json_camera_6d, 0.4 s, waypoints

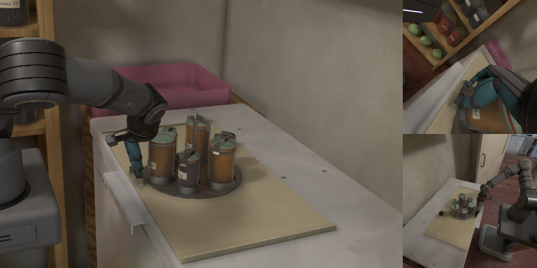R -146 75 1155, 6 90 43, -38 -37 84, 19, tips 12 17 105, 12 61 105, 5 36 62. Base. Camera 562, 5 -92 -39
{"arm": {"position": [-0.146, 0.075, 1.155], "rotation": [-0.921, 0.217, -0.322, -0.383, -0.375, 0.844], "gripper": 0.019, "thumb": [0.012, 0.017, 0.105], "index": [0.012, 0.061, 0.105], "middle": [0.005, 0.036, 0.062]}, "base": [0.000, 0.000, 0.000]}

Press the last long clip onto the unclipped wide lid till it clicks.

{"arm": {"position": [-0.145, 0.074, 1.155], "rotation": [-0.922, 0.217, -0.322, -0.383, -0.375, 0.844], "gripper": 0.012, "thumb": [0.013, 0.023, 0.105], "index": [0.012, 0.055, 0.105], "middle": [0.005, 0.037, 0.062]}, "base": [0.000, -0.001, 0.000]}
